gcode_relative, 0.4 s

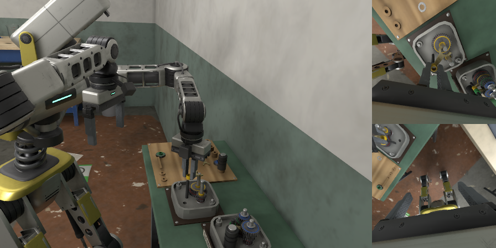R 289 -37 288, 0 0 -100, 0 -100 0, 110. L 468 124 113, 0 0 -100, 99 -14 0, 16. Base. Camera 719 -609 621, -32 86 -40, 93 37 5

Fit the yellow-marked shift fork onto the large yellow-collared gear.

T2 G91 G1 X-1.8 Y1.1 Z-13.4 A-0.1 B-0.1 C-1.1 S0.0
